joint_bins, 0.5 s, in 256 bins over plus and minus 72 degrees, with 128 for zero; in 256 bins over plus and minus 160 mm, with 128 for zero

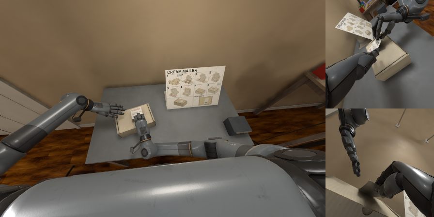R joints 22 10 -86 63 -87 -77 134, 453 121 907, 87 23 -43, 44 2 90, 0, tips 17 39 123, 24 50 125, 6 53 123, -13 47 120. L joints 11 66 -29 105 86 -60 -54, 477 309 904, -1 12 -99, -27 96 12, 26, tips 58 -103 74, 33 -139 101, 6 -153 101, -22 -144 97. Torso joints 784. Base. Head -6 58. Camera 118 -7 1524, 53 -5 -85, -10 -99 0

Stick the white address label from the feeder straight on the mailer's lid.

127 127 127 125 127 127 130 1 128 128 128 128 128 128 128 128 128 128 128 128 128 127 127 127 127 129 128 68 128 128 128 128 128 128 128 128 128 128 128 128 128 128 128 128 128 128
